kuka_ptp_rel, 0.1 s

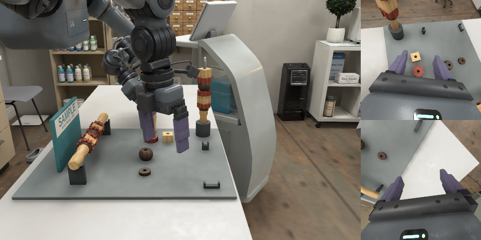R joints -32 111 17 130 -62 -1 -86, 358 -387 185, 9 0 -100, 71 -70 7, 94. L joints 45 27 -90 133 -48 -90 -56, 317 -16 127, 68 -28 -68, -37 -93 1, 66. Torso joints 477. Camera 384 -1022 476, 1 93 -36, 100 -1 0

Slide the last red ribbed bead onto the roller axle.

R: PTP_REL {A1 0.00, A2 0.05, A3 0.04, A4 -0.04, A5 0.01, A6 0.05, A7 0.00}
L: PTP_REL {A1 0.09, A2 -1.63, A3 -2.94, A4 -1.79, A5 -0.14, A6 -2.43, A7 3.42}
